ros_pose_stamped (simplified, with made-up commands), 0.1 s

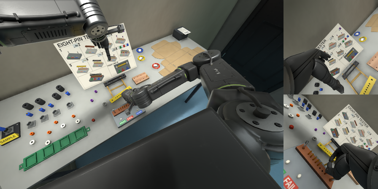R 402 -62 893, 7 3 -100, 94 35 8, 0, tips 15 31 90, 16 44 92, 6 37 56, -8 35 50, -18 34 46. L 567 -46 1120, 0 0 -100, -100 0 0, 81, tips 13 10 103, 18 -89 104, 3 -90 105, -11 -90 102, -24 -88 86. Base. Camera 116 -28 1434, 47 -21 -86, -40 -92 0
right_pose: {position: {x: 0.4024, y: -0.0623, z: 0.8931}, orientation: {x: 0.571, y: 0.820, z: 0.032, w: 0.020}}
right_gripper: {position: 0.0000}
right_thumb: {thumb_x: 0.0149, thumb_y: 0.0310, thumb_z: 0.0904}
right_index: {index_x: 0.0158, index_y: 0.0443, index_z: 0.0918}
right_middle: {middle_x: 0.0056, middle_y: 0.0373, middle_z: 0.0562}
right_ring: {ring_x: -0.0081, ring_y: 0.0349, ring_z: 0.0504}
right_little: {little_x: -0.0177, little_y: 0.0336, little_z: 0.0457}
left_pose: {position: {x: 0.5666, y: -0.0464, z: 1.1205}, orientation: {x: 0.708, y: -0.707, z: -0.001, w: 0.000}}
left_gripper: {position: 0.0806}
left_thumb: {thumb_x: 0.0127, thumb_y: 0.0103, thumb_z: 0.1033}
left_index: {index_x: 0.0177, index_y: -0.0891, index_z: 0.1042}
left_middle: {middle_x: 0.0033, middle_y: -0.0896, middle_z: 0.1052}
left_ring: {ring_x: -0.0105, ring_y: -0.0901, ring_z: 0.1021}
left_little: {little_x: -0.0237, little_y: -0.0879, little_z: 0.0857}
base: {forward: 0.0000, left: 0.0000, turn_left: 0.000}

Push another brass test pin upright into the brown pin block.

right_pose: {position: {x: 0.4000, y: -0.0619, z: 0.8865}, orientation: {x: 0.574, y: 0.818, z: 0.023, w: 0.039}}
right_gripper: {position: 0.0001}
right_thumb: {thumb_x: 0.0157, thumb_y: 0.0338, thumb_z: 0.0889}
right_index: {index_x: 0.0162, index_y: 0.0414, index_z: 0.0899}
right_middle: {middle_x: 0.0056, middle_y: 0.0373, middle_z: 0.0558}
right_ring: {ring_x: -0.0082, ring_y: 0.0350, ring_z: 0.0498}
right_little: {little_x: -0.0174, little_y: 0.0336, little_z: 0.0458}
left_pose: {position: {x: 0.5667, y: -0.0462, z: 1.1204}, orientation: {x: 0.708, y: -0.707, z: -0.001, w: 0.000}}
